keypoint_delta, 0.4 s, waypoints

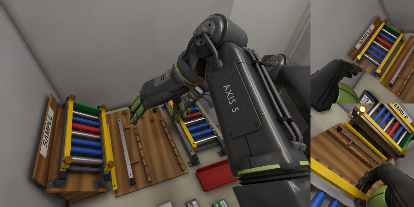R 83 661 561, -6 100 4, -96 -4 -28, 13, tips 14 33 124, 24 60 126, 6 61 125, -10 43 56, -22 41 51. L -9 322 292, 0 100 0, 99 0 -13, 96, tips 15 12 123, 21 -106 124, 4 -106 125, -13 -107 122, -28 -104 102. Base. Camera 782, -5 70 72, 100 6 0

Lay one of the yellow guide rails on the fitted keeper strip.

R500502503489500491513501498t503517495i498491497m500492497r500500499l500500500 L500500500 B500500500
